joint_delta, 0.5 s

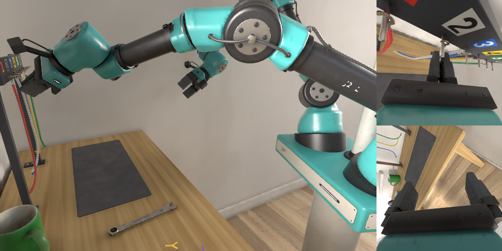R joints 22 14 120 102 16 83, 544 -356 203, 77 19 -60, -24 -79 -56, 94. L joints -17 62 53 -68 26 -82, 961 45 292, 83 -3 -56, 33 -77 54, 5. Camera 602 651 397, -7 -94 -34, -100 7 -1

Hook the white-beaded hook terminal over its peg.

L499504496500500500496
